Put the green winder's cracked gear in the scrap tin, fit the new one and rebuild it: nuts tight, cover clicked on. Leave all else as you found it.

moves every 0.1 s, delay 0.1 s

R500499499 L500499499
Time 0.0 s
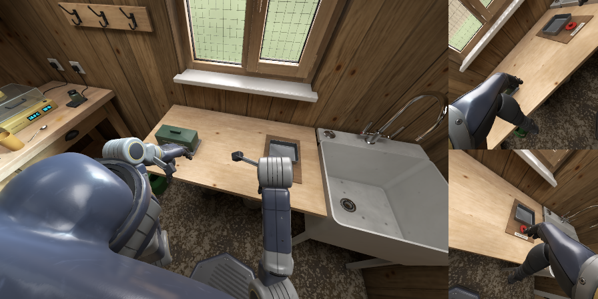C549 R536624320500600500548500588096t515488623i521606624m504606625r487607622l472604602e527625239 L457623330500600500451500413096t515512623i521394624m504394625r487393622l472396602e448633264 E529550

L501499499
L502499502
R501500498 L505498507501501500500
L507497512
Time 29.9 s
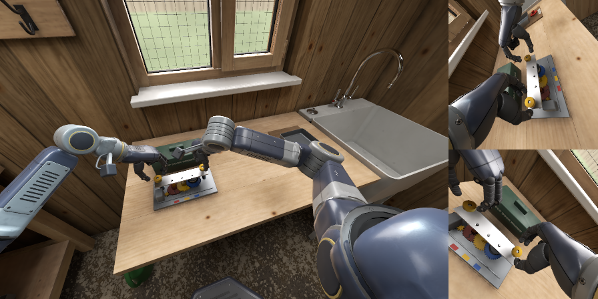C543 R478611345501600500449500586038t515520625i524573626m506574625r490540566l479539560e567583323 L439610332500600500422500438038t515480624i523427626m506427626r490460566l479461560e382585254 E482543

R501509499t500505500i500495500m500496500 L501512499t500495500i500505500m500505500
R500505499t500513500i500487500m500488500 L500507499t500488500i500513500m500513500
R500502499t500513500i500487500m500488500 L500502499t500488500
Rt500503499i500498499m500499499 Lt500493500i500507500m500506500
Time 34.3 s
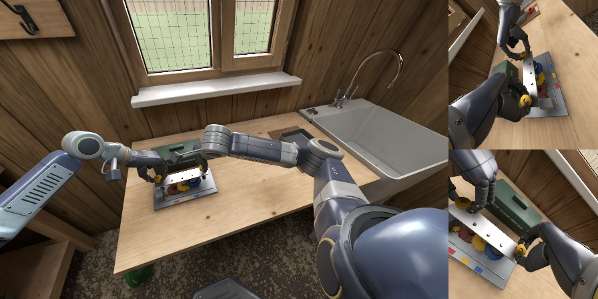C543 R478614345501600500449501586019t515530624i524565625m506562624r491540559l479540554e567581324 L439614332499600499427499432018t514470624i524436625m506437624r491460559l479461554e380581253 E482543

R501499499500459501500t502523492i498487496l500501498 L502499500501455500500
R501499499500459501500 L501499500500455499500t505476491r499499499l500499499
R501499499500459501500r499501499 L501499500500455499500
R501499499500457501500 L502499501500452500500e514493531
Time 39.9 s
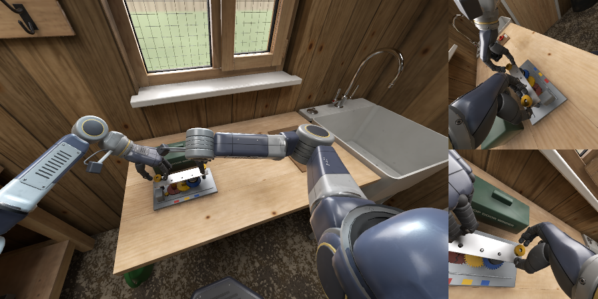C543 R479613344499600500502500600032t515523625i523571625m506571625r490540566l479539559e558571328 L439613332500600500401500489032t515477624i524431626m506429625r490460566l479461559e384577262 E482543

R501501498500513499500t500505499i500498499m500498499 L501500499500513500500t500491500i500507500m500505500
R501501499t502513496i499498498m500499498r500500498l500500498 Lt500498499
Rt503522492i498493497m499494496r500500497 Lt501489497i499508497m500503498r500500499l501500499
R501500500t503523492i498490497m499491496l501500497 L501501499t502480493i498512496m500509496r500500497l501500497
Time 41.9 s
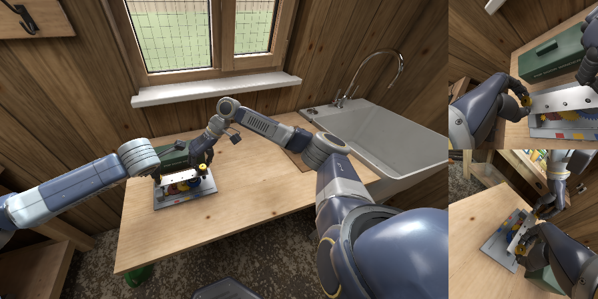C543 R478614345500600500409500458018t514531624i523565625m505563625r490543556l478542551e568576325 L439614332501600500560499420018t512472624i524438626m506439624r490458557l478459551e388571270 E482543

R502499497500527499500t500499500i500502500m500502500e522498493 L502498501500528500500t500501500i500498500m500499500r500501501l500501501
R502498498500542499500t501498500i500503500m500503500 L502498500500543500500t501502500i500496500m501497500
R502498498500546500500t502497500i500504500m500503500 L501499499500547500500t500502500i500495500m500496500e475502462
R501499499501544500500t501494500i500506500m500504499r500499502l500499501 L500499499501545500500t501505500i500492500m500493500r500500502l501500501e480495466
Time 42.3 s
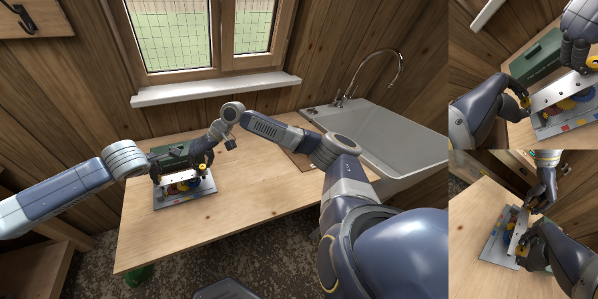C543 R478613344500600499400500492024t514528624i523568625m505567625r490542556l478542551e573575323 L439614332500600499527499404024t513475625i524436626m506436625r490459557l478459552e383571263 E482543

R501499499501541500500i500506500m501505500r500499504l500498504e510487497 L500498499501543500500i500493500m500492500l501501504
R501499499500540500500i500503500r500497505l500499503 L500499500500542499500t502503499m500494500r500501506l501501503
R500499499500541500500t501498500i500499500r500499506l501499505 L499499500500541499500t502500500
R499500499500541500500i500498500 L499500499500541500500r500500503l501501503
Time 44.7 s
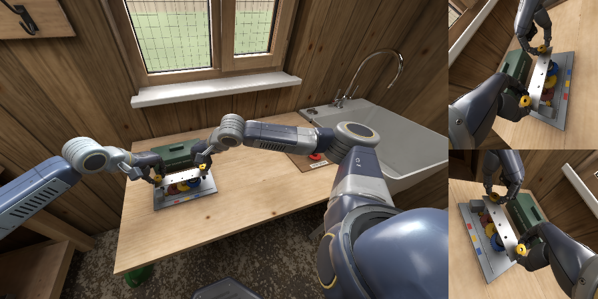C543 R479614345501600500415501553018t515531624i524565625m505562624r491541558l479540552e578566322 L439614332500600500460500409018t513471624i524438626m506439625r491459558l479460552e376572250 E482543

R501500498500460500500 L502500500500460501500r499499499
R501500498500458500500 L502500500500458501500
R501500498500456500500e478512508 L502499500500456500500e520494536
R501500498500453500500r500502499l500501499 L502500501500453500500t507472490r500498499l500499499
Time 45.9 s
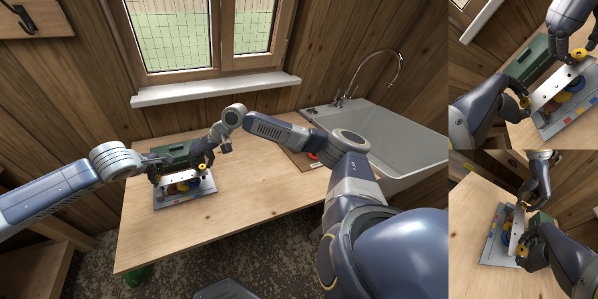C543 R478613344500600499400500507026t514527624i524569625m505568625r490541556l478541552e576572322 L439614332499600499507500400026t512476624i524434626m506434625r490459557l478459552e380568259 E482543

R500499499501541500500m501504500l501499505 L500499500500540499500t502502500r500501506l501501503
R500499499500540500500r500500506 L500499500500540499500r500501504l501503503
R500499499500540500500l500499502 L500499500500540499500l501502503
R500500499500541501500r500500504l500500502 L500500499501541500500r500500502l500501503
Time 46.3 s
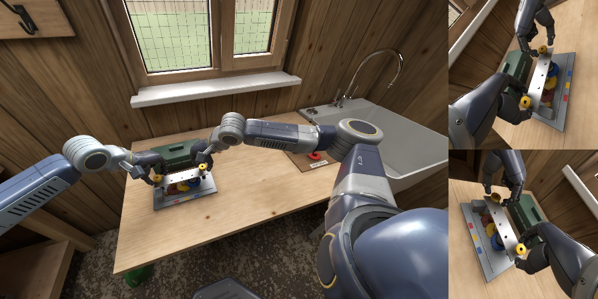C543 R479613345501600500423501563034t514523624i524572625m506572625r490540562l479540556e578564322 L439613332500600499448499415036t514479624i524428626m506428625r490460562l479461556e376569251 E482543

R500499499501543501500l500500502 L500500499501543500500r500500502l500500502e509512515
R500499499500545500500r500500502 L500500499500545500500t501500500i500501500r500500502
R500500500500548500500 L501500499500548500500r500500502l500500501
R500501500500543500500t501507500i500492500m500492500l501499501e454501510 L501501499500543500500t501492500i500509500m500508500l500499502e519499531
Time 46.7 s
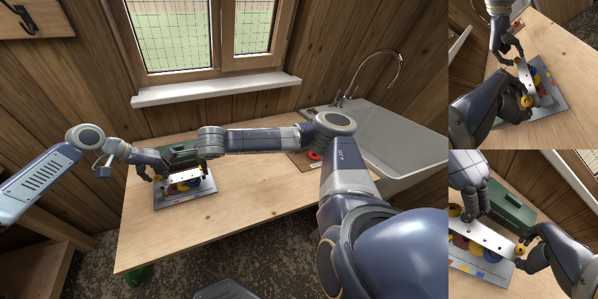C543 R479613345500600500479500598035t514522624i524572625m506572625r490540565l478540558e566562327 L439614332500600500406500466036t515479624i524428626m506428625r490460564l479462558e380575256 E482543

R500501499500530499500t501511500i500489500m500489500 L501501499500531500500t500489500i500512500m500512500
R501501498500517499500i500489500m500489500 L501500499501518500500t500489500i500506500m500511500
R501500498500507500500t501500500i499501500m500501500 Lt500502500i499502499m500505500
Rt502508497i498498498m500500498r500500498l500501499 Lt500495499i499505499m500501499
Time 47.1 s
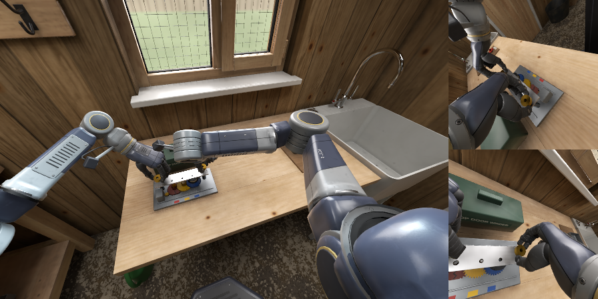C543 R479614344500600501519499598021t515528625i525564626m506563626r490540566l479539559e551562329 L439614332501600500400501506022t515473625i524435626m506437626r490460566l478461560e386575266 E482543

Rt502518494i498493496m500496496r500500497l500500497 Lt501485495i498510497m500505497r500499498l501500498
Rt502521493i499490496m500492496l501500497 Lt502474491i498514496m499509495r500500497
Rt502522493i499487497m500491497r500500497l501500497 Lt502473490i498514495m499510495l501500497
R501499500500497500500r500500497 L501499499500496500500i498515495m500511495r500500497l501500497
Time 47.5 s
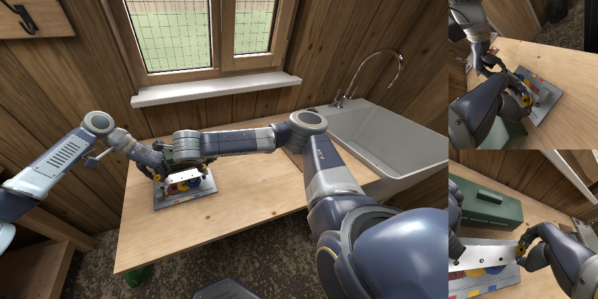C543 R479614344500600500519500598019t515530623i524565624m506563623r490540563l479539557e551562329 L439614332500600500400500506019t515472624i524437626m506438625r490460564l479461558e387575267 E482543

R501500500500478500500l500500498e523497497 L501499499500478501500t503475491m500510496r500500497e489502484
R501500500500457500500i498488496r500500497l500500498 L501499499500458501500t503478493i497513496m500509497r500500497l500500498
R501500499500450500500t504523492l500500498e550501489 L501499499500451500500t503482495i497511497m500507498r500500497l500500498e480498467
R501500499500452500500 L501499499500452499500t504482495l500500498
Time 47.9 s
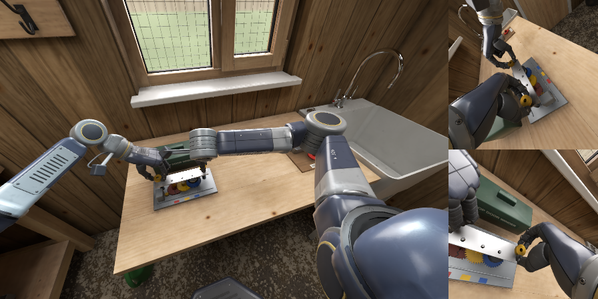C543 R479614345500600500476500597018t514530624i524564625m507562624r490540560l479539554e561562328 L439614332499600500407499463019t514472624i524437626m506438625r491460560l479461555e382575260 E482543

R501500499500455500500r500501498l500501498e537497486 L501499500500456500500m500507497r500499497l500499498e489485482
R501500498499458501500 L501500500500459500500t504479493m499508496l500499498
R501500498499459501500 L501499499500460500500t504476492i498511496m499508496l500499498e497490497
R500500498500460501500t503521493i498487496m499492497r499501498l500501499 L502499499500461500500t505473491i498513496m500509496r499499499
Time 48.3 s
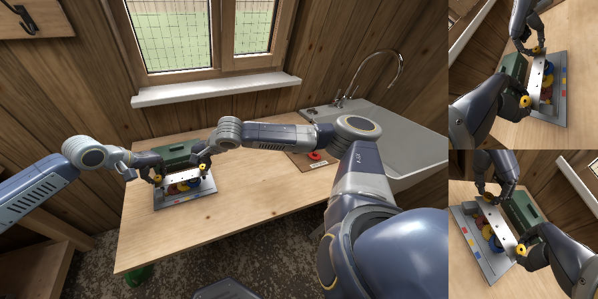C543 R479614345501600500421501562018t515531623i524565625m507562624r491541558l479540552e577562323 L439614332500600500449499414019t514473624i524438626m506439625r491459557l479460553e376570250 E482543

R500500498500461501500 L502499500500461500500t505473490i498513495m500510496l500499499
R501500498500461501500 L502499500500461500500r499498499e509492521
R501500498500458500500t503518494i498488496m500493497r500502499l500501500 L502499500500459500500l500499499
R501500498500455500500t503520493i498486496m500491497 L501499500500456500500e522494537
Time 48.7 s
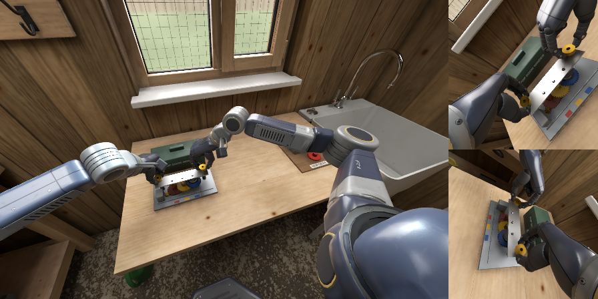C543 R479615345500600500400500506018t515531623i524565625m506563624r490541556l478541551e579569321 L439615332500600500506500400018t513472624i524439625m506438625r490458556l478459551e378567255 E482543

R501500498500452500500 L501499500500452500500
R502500498500451500500t503518494i499488496m500493497 L502499500500450501500t506477493i498510497m500509496e532499543
R502500497500477500500t501507498i499495499m500497499 L502499500499476501500t503490498i499504499m500504499
R502499497500512499500t501499500i500501500m500501500 L502498500499512501500t500501500i500499500m500499500
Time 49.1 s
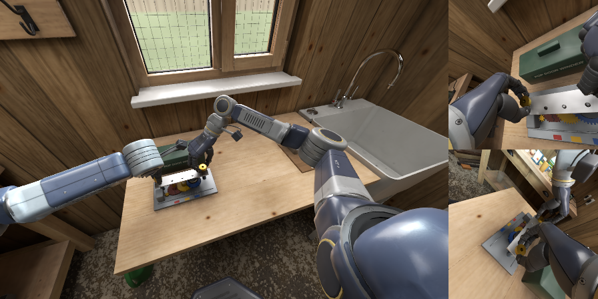C543 R478614345499600500418499442018t514530624i524565625m506562624r490543556l478542551e566573325 L440615332500600501567500426019t512472624i524439625m506437625r490457556l478458551e389566271 E482543

R502499498500535499500t501499500i500503500m500502500r500499500 L502498500500535500500t500502500i500497500m500498500e477498472
R502499498500546499500t502497500i500504500m500503500 L501498499500545500500t500502500i500496500m500497500
R502498499500547499500t502497500i500505500m500503500e528487490 L499498499499546500500t500503500i500495500m500496500
R501498500501543500500t501494500i500504500m500504500r500499503l501498502 L499499499499542500500t501506500i500492500m500493500r500501504l500501503e483497470
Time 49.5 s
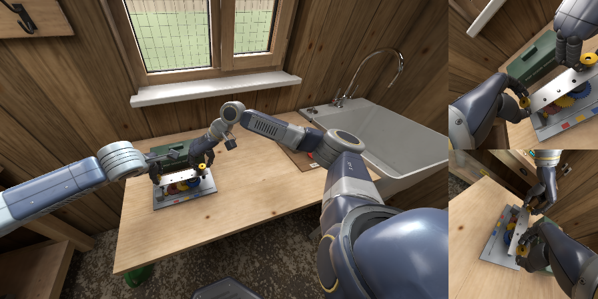C543 R478613344500600499400500492025t514528624i524568625m506568625r490542556l478542551e574573323 L440613332500600500519500402025t513475624i524436625m506435625r490457556l478458551e381564262 E482543

R500500500501541500500i500503500m500504500r500499504l500499503 L499500500500539500500t502503500i500493500
R500499499501539501500t500496501r500497505l501498506 L500499500500539499500r500503504l501502506e492506482
R500498499501538501500m500501500r500499506l500500504e494488503 L500498500500539499500r500501505l500501503
R500500498500539500500l500500502 L499500499501538500500l500500503
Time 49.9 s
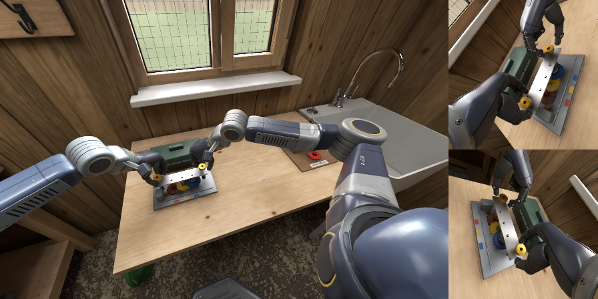C543 R479613345500600500414500551035t515522624i524572625m506572625r490540561l479540555e580564321 L440613332500600499459499409035t514479624i524429625m506428625r490460560l478460555e376565251 E482543

R500500499499541500500r500501503l500500502e476493512 L500501499500540500500r500500504l500500502
R500499500500543500500r500500502 L500500499500543500500
R500500500501545500500r500500502 L500500499500545500500r500500502
R500500499500548500500l500500501e452498514 L501500499500547500500l501500501
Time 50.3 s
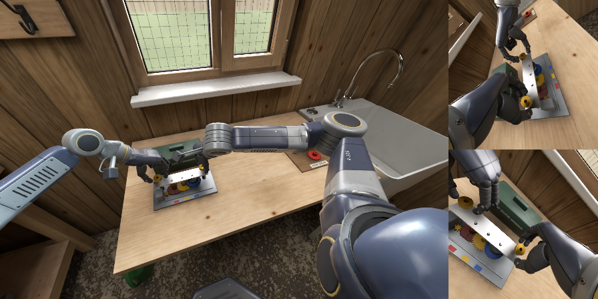C543 R479613344500600500454500589035t515521625i524572625m506572625r490540565l478540558e570561325 L439613332500600500418499443035t514479624i524429625m506428625r490460565l478460558e378572254 E482543

R500500499500543500500t500509500i500492500m500492500l501499502 L501500499500542500500t501491500i500508500m501508500r500500501l501501502
R500501499500531500500t500513500i500488500m500489500e467501506 L501500499501531500500t501488500i500512500m501512500
R501502498500518500500t500507500i500494500m500495500 L501500499501518500500t500493500i500506500m500506500
R501500498500507499500t501507498i499499499m500499499r500500499l500500499 L501499499500507500500t500494498i499502499m500501499r500500499l500500499
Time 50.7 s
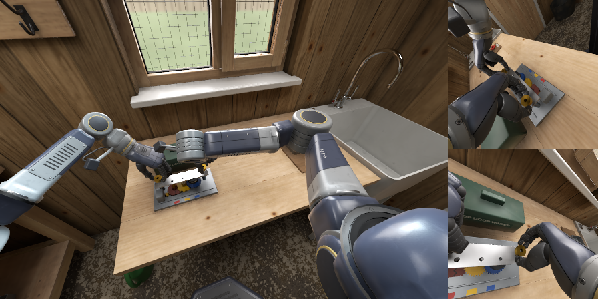C543 R478614344499600500516500599021t514527625i524564626m506564625r490540566l479539560e553561329 L440614332500600500400500503022t515473625i524435626m507437626r490460566l479461560e385574265 E482543

Rt503516494i498495497m500497497r500500497l500500498 L501500499t501485495i498506497m499503497r500500497l500500498
Rt503524491i498489496m499492496l501500497 Lt502476491i498511496m499508495l501500497
Rm499492496r500500497 Lr500500497
R501499500500488500500t503523492i498487496m499491497r500500497l501500497 L501499499500487501500t502476492i498513496m500508497r500500497l501499497e493499491
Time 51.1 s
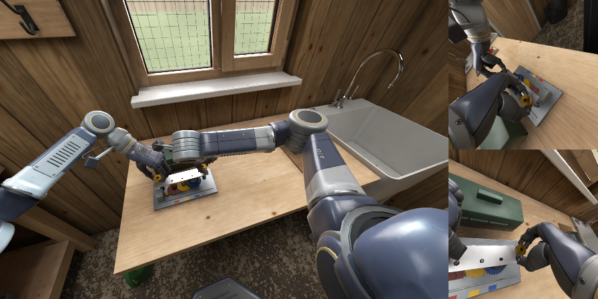C543 R479614344500600500519500598019t514531624i524565625m506563624r490540564l479539557e551561329 L439614332500600500400500506019t515470624i524435625m506438623r490460563l479461557e387574267 E482543

R501499501500466501500r500500497e536498495 L502499499500466501500
R501499500500453501500r500500497l500500498 L502499499500453500500t503480494i498511497m500505499r500500497l500500498
R501499500500451500500r500500497l500500498e548502488 L502499499501451500500t504484495i499508497m500504499r500500497l500500498e482494469
R501499500500453500500 L502499500501454500500t505481493i499510497m500505498l500500498
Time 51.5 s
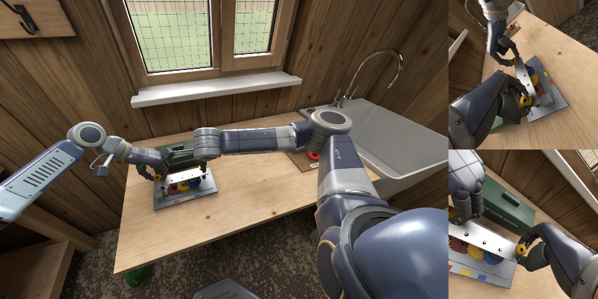C543 R478614345501600500469500595018t514530624i523565625m505562624r491540560l479539555e563561328 L439614332500600499411499455018t513470624i523436625m506438624r490460560l479460555e380574258 E482543

R501499499500457501500i499487496r500501497l500501498e533497487 L502499500501457500500t506477492i499511497m500506498r500499497l500499498e491478486
R501499499500459501500 L502499500500459500500t506476492i498511497m500507498l500499498e495482494
R501499499500461501500 L502499500500461500500
R501499499500462501500r499501499l500501499 L502499500500461500500t507475491r500499499l500499499
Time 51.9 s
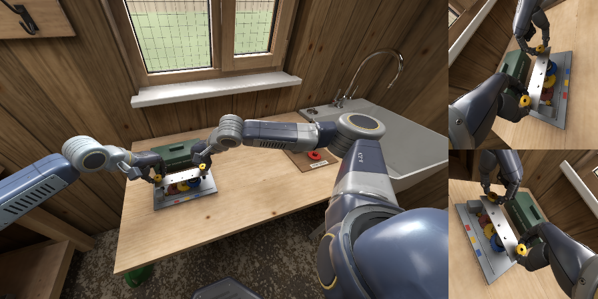C543 R479614345501600500417501556018t514531624i524565625m505562624r491541557l479540552e578560322 L439614332500600499457499410018t512471624i524437625m506439624r490460557l478459552e376566250 E482543

R501499499500462501500 L503499500501461500500l500499499
R501499499500460501500t503522492r499501499l500501499 L503499500501460500500
R501499498500457500500t502515495i498490497m501496498r500501499l500501499 L503499501500458501500r500498499
R501499498500454500500t503516495m501495498 L503499501500454501500e525494542
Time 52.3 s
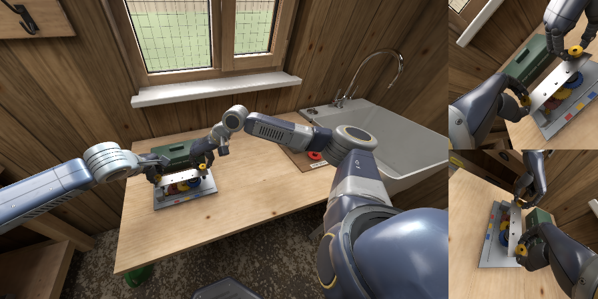C543 R479614345500600500400500500018t514531624i524565625m505562624r490542557l478541551e578569322 L439614332501600500516499401018t512470624i524437625m506439624r490459557l478458551e379563256 E482543

R501500498500451500500r500502499 L503499501500450501500
R501499498500462501500t502510498i499494499m500496499r500501500 L502499501500461501500t505485496i499507498m500504498
R502499498500495500500t500502500i500499500m500499500r500499500 L502498502500495501500t501497500i500501500m500501500r500501500e506498508
R502499498500525499500t500499500i500501500m499501500 L502498501500526501500t501501500i500498500m500499500
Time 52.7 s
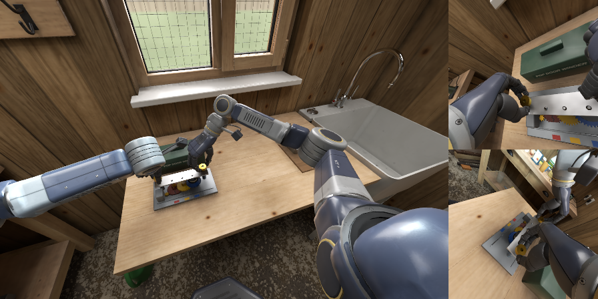C543 R478614344499600499416499446019t513530624i523565625m506563624r490543556l478542551e565573325 L439614331500600500568499426018t511471624i524437625m506438624r490457556l478458551e389562272 E482543

R502498498501541499500t501498500i500503500m499503500r500499500e530495490 L502498500501542500500t501502500i500497500m500497500e475500467
R502498499501547500500t502497500i500504500m500503500e532486489 L502498500500547500500t501502500i500496500m500496500
R501499500501545501500t502494500i500506500m500505500r500500502l500499501 L501498500500545500500t501505500i500494500m500494500r500500502l500501501e479497466
R501499500500542500500m501505500r500499504l500499504 L500499500500542500500t502505500m500493501r500501504
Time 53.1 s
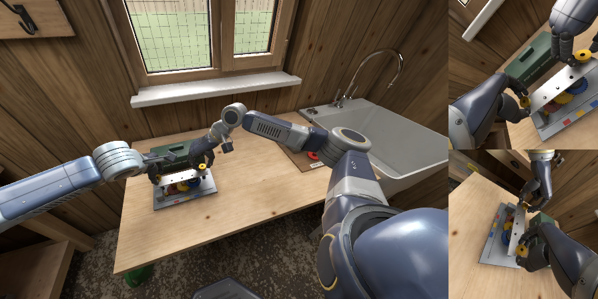C543 R479613344500600500400500504026t513527624i523569625m505568625r490542556l478542551e576571322 L440613332500600499512499401026t512475624i524433625m506435624r490458556l478458551e380561260 E482543

R500499499500540500500t501496500r499501505l500499503e505486499 L499499500500540500500t503505500r500501507l500501504
R500500498501539500500m501502500r500499506l501499505 L499499500501539499500t503501500i500498500
R500499499500538500500t501499500l500500503 L499499499501539499500l501501506
R500499499500539501500r500498503l500500503 L500500499500540500500r499500502l501500503
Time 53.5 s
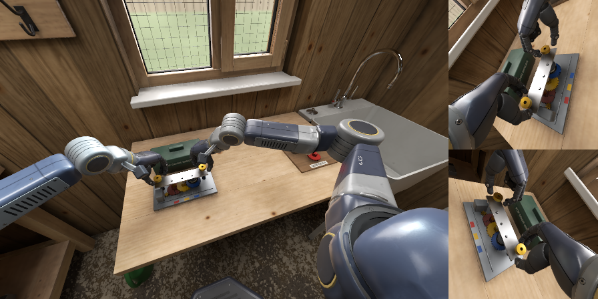C543 R479614344501600500416501554035t514522624i523572625m506572625r490541561l478540555e579564321 L440614332500600499459499409036t514479624i524429625m506428625r491459562l478460554e376564251 E482543

R500499499501541501500r500500502l500500502e472492512 L500500499500541500500r499500502l500500503
R500499500500542500500r500500502 L501500499501542500500l500500502e512521520
R500500500500544500500e457495513 L500500499501545500500r500500502l500501502
R500500499500545500500t500504500i500496500m500497500r500500501l501499502 L500500499500547500500t500496500i500503500m501504500
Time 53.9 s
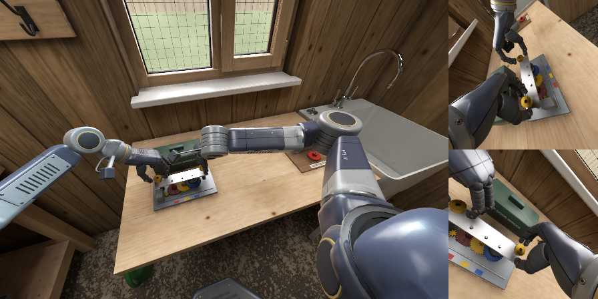C543 R479613345500600500471500596035t515522624i523572625m507572625r490540565l478540558e568560326 L439614332500600500410500457035t515479624i524428625m506428625r490459565l478460559e378572255 E482543

R500500499500537499500t500512500i500489500m500489500e460500508 L501500499500537500500t500488500i500511500m501512500
R501502498500524499500i500489500 L502501499500524500500
R501501498500512500500t500501500i500499500m499500500 L501501498501512501500t500498500i499500500m500501500
Rt502508497i499499499m500501499r500500499l500500498 Lt501492497i499500499m499499498r500500498l501500499
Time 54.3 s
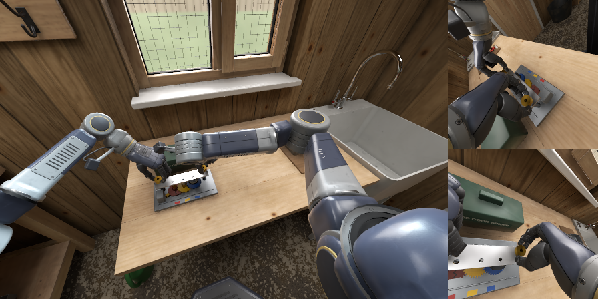C543 R479615344500600501518499598021t514528625i524565626m507563625r490540566l479539560e552561329 L440615332501600500400501505021t515473625i524436626m507438626r490459566l478461559e386574266 E482543

Rt503517494i499494497m499497497r500500497 L501500499t502482493i499505497m499504496r500500497l501500497
Rt503523491i499490496m500491496l501500497 Lt503480493i499507497m499507496
R501499500500496500500t503521493r500500497l501501497 L502499499500496500500t503479492i499509497m500508497r500500497
R501499500500479500500t503523493i499488497m500492498r500500497 L502499499500477500500t503480493r500500497l501499498
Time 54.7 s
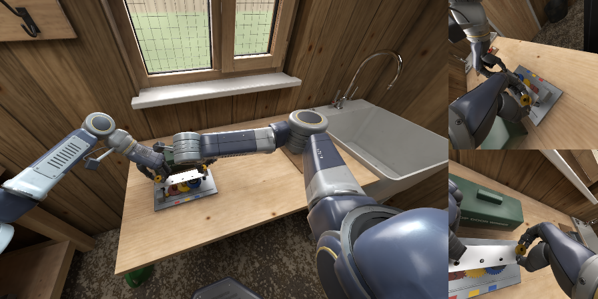C543 R479615344500600500518500598019t514531623i524565625m506563623r490540563l479539557e551562329 L439615332500600500400500505019t514470623i523435624m506437623r490459563l479461557e386574266 E482543

R501499501500461500500t503522493r500500497l500500498e539497494 L502499499500457500500t503478493i499511498m500509498l501499498e480502469
R501499500500455500500r500500497l500500498 L502498499500451500500r500500497l501499498
R501499499500456500500t504523492r500500497l500500498e542500489 L502498500500452500500l500500498
R500500500500459501500t504521492l500501498 L502499500500454499500t505477492m499508496r500499497l500500498
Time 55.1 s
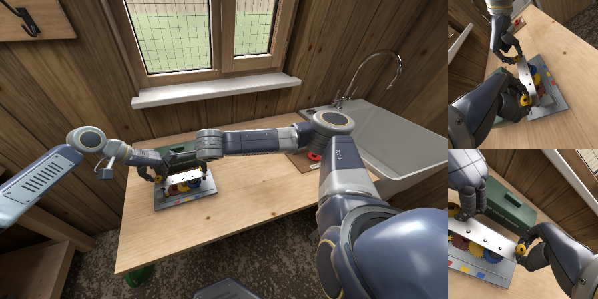C543 R479615345501600500464500593018t514531624i524565625m506563624r490540560l479540554e565561327 L439615332499600499415499448018t513470624i524436625m506438624r490459560l479460554e379574256 E482543

R500500499500462501500t503514495i498491497m500496498r500501498l500501498e528502489 L502499499501457499500
R501499499500464501500t503516495r500501498l500501498e521496489 L502499500501459500500i498508497m500507497r500499498l500499498e497488497
R500500499500464501500t503514495 L503499500501460500500
R500500499500464500500t503516495m500495498r499501499l500501499 L503499500501460500500
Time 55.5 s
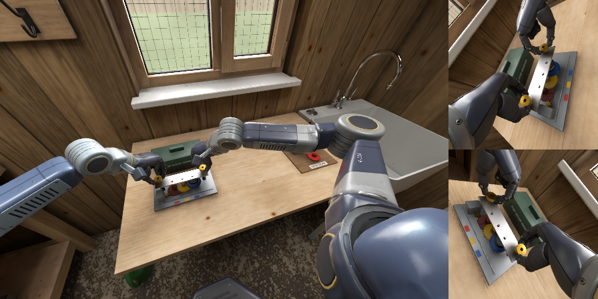C543 R479615345500600500419500558019t514531623i524566625m506563624r490541557l478541552e578561322 L439616332500600499464499407018t513471624i523437625m506438624r490459558l479459552e376569250 E482543

R501499499500463500500 L503499500501459500500i499509497r500499499l500499499
R501499498500461500500t503518494i498489497m500494498r500502499 L503499501501457500500e517494532
R501499498500459500500t503514496i499491498m500495499 L503499501501455500500
R501500498500456500500t503515495i499490497m500494498 L503499501501452500500e530497543
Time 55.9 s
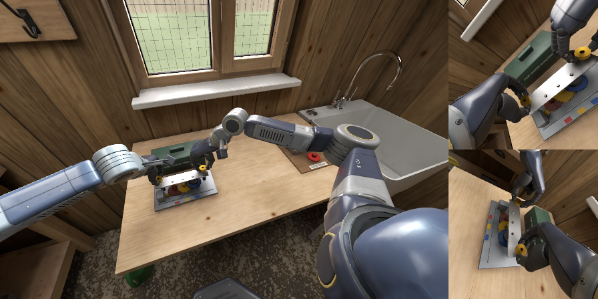C543 R479616345500600500400500505019t514531623i523566625m506563624r490542556l478542551e579568321 L439616332500600499526499403018t513471624i523437624m506438624r490458556l478458551e380567259 E482543

R501499498500457500500t502513496i499491498m500495498 L503498501501452500500t505481494i499507498m499506498
R501499497500482500500t501505499i499497499m500498499 L502498502501480500500t502493498i500503499m500502499
R501499497500514499500t500499500i500501500m500501500e510496497 L502498502501515500500t500501500i500499500m500499500e492497490
R502498497500533499500t500498500i500503500m500502500 L502497500501536500500t501501500i500497500m501498500
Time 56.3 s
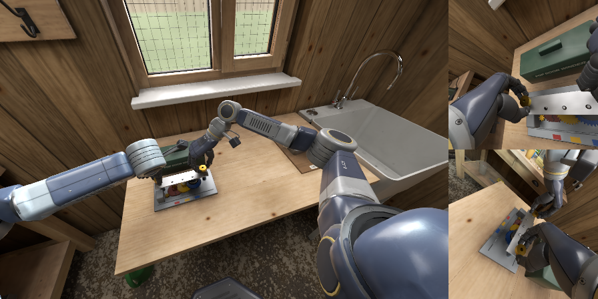C543 R478615344499600500406499467020t513530624i524565625m506563624r490543556l478542551e571573324 L439616331500600499563499423020t511472624i523437624m506438624r490458556l478458551e389566271 E482543

R502498498500540499500t501497500i500504500m500503500e522483492 L501497499501544500500t501502500i500496500m500497500e474501464
R501499499500541500500t501497500i500505500m500503500 L501498499501545499500t500503500i500495500m500497500e477501463
R501499499501540500500t501495500i500503500m500504500r500499502l500500502 L500499499500544499500t501505500i500495501m500494500r500501504l500501501e482494468
R501499499501538500500i500502500m500505500r500498506l500499503e501483501 L499499500500542500500t502504500i500496501l501502505
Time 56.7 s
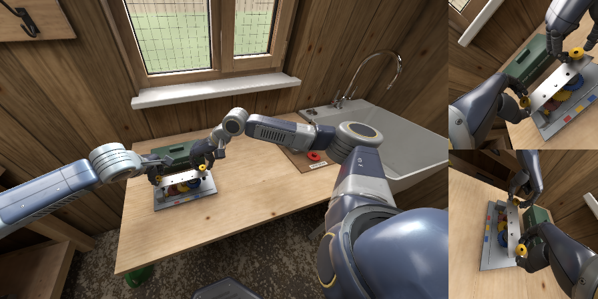C543 R479615345500600500403500526028t514526624i524570625m506568625r490543556l478542551e579565321 L440615332500600499503499400027t512475624i524432624m506434624r490458556l478458551e379565258 E482543

R500499499500536500500t501496500m500503500r500499505 L499498500501540499500i500497501m500496501r500503505l500501504
R499499499500536501500r500499503l501498505 L500499499501539499500m500498501r500501505l500501503
R500499499500536500500t501499501m500500501r500500502l500499503e480490509 L500500499501539500500t501500500r500501505l501502503
R500500500500537500500l500500503 L500500499501541500500l501502503
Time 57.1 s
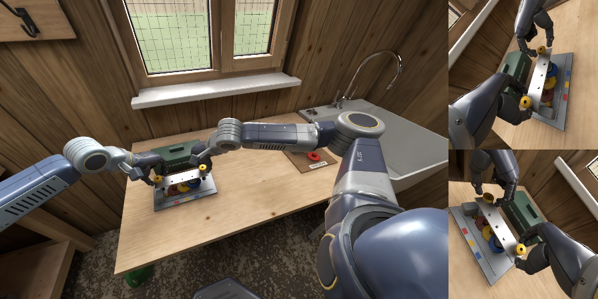C543 R479615344500600500432500573034t515522624i524571625m506572625r490541561l478540556e577559322 L439615332500600499445499416035t514479624i524429625m506428625r490460563l478460555e376566250 E482543

R500500500500538500500r500500502l500500502e467496512 L501499499500542500500
R500500499500540500500r500500502 L501500499500544500500e516519526
R500500499500543500500t500501500m500499500r500499503l501499502e457499511 L501500499500548500500i500501500m500501500l500499502
R500500499500537500500t500510500i500492500m500490500 L501501499500542500500t500492501i500510500m500509500
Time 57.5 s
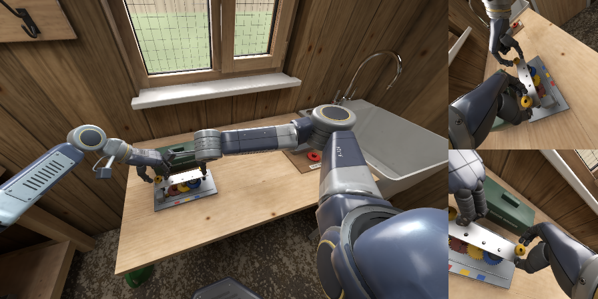C543 R479615345500600500477500597035t515522625i524571625m506572626r490541563l478540558e563557327 L439615332500600500409500459035t515479624i524429625m506428625r490460565l479462558e380574257 E482543

R501501499500526499500t500512500i500489500m500488500 L501501499501529500500t500489501i500512500m500512500r500500501
R501502498500515499500t500505500i500494501m500495500 L501501498501516500500t500489500i500506500m500507500
R501500499500506500500t500506497i499501499m500501498r499500500l500500499 Lt500501500m500505500
Rt502515494i499497497m499497496r500500498l500500498 L501500499500501501500t501489497i499506498m500504498r500499499l500500499
